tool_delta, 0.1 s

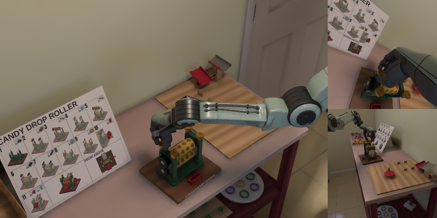R -3 1187 1190, 0 100 0, -43 0 90, 16, tips 19 40 148, 32 75 150, 7 74 149, -13 52 67. Base. Camera 1358, 0 66 75, 100 0 0

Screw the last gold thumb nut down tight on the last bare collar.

R502500499500499529485t504527490i497484495m500488495r500500500 B500500500
